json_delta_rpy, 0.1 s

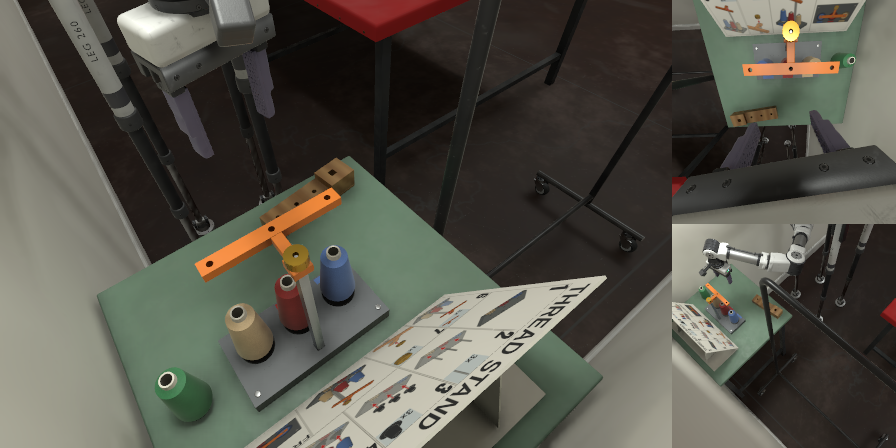R 759 26 1132, 0 0 -100, 36 -93 0, 70. Base. Camera 1108 -9 1379, -58 22 -79, 43 90 -7

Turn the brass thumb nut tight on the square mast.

{"done": true}
